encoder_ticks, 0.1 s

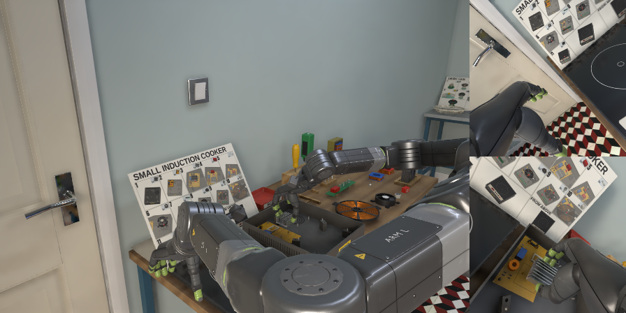R joints 74 13 -82 84 37 -76 68, 561 19 86, -1 0 -100, 100 7 -1, 39, tips 15 19 124, 23 73 125, 7 73 125, -10 42 56, -22 42 51. L joints 54 88 -60 104 72 -47 24, 453 471 134, 0 0 -100, -100 -1 0, 96, tips 15 12 123, 21 -106 124, 4 -106 125, -13 -107 122, -28 -104 102. Torso joints 285. Base. Camera -103 781 627, 73 -61 -32, -64 -76 -2
2885,2202,1119,3002,2473,1178,2826,39,15,19,124,23,73,125,7,73,125,-10,42,56,-22,42,51,2659,3044,1370,3236,2868,1512,2316,96,15,12,123,21,-106,124,4,-106,125,-13,-107,122,-28,-104,102,285,0,0,2048

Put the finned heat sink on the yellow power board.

2855,2188,1109,2973,2447,1210,2831,24,17,38,120,22,63,123,6,63,122,-10,41,57,-21,41,51,2659,3043,1370,3237,2867,1512,2318,96,15,12,123,21,-106,124,4,-106,125,-13,-107,122,-28,-104,102,285,0,0,2048
